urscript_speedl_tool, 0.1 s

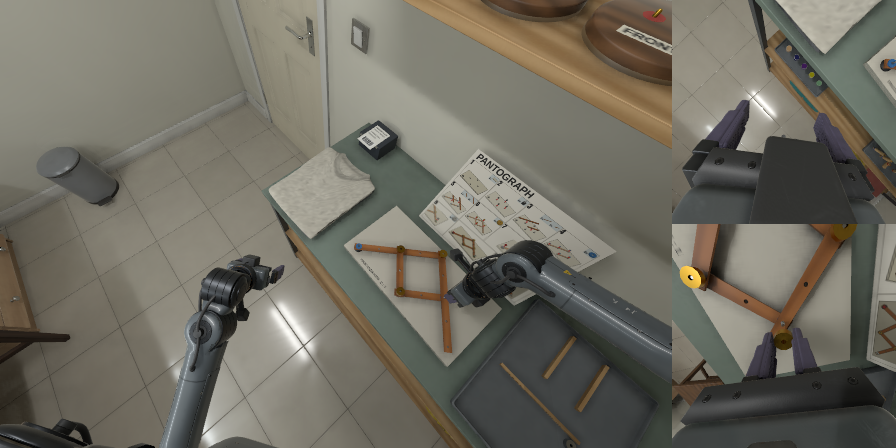R 347 760 132, 0 100 0, 83 0 55, 25. L -207 702 201, 9 88 46, 98 2 -22, 94. Base. Camera 859, 0 90 43, 100 0 0

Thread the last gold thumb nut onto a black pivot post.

speedl(in_tool([0.007, -0.002, 0.067, 0.00, 0.00, -0.73]), a=5) # right
rq_move(254) # right
speedl(in_tool([0.000, 0.000, 0.000, 0.00, 0.00, 0.00]), a=5) # left
rq_move(0) # left
set_base([0.000, 0.000, 0.00])
